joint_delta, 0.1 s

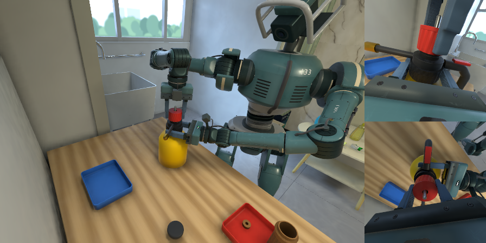R joints 119 90 -104 131 -80 101 -161, 299 -358 227, 0 0 -100, -39 92 0, 51. L joints 71 -18 -112 78 -62 -25 -41, 300 -370 166, 9 -100 0, -100 -9 0, 67. Torso joints 434. Base. Camera 851 -161 534, -83 -25 -50, -33 94 7

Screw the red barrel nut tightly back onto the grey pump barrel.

R494501500501496496539490 L500500500500501500500490 B500500500
